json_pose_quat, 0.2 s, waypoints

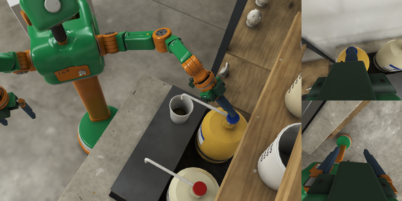R 337 -181 398, 0 0 -100, 0 -100 0, 80. L 494 522 361, 63 51 -59, 63 -77 1, 0. Camera 784 145 1252, -42 12 -90, 27 96 0
{"right": {"position": [0.337, -0.181, 0.398], "rotation": [0.000, 1.000, 0.000, -0.001], "gripper": 0.080}, "left": {"position": [0.494, 0.522, 0.361], "rotation": [0.149, -0.838, -0.302, -0.430], "gripper": 0.000}}

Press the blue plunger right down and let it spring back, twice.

{"right": {"rotation": [0.000, 1.000, 0.000, 0.000]}, "left": {"position": [0.494, 0.524, 0.344]}}
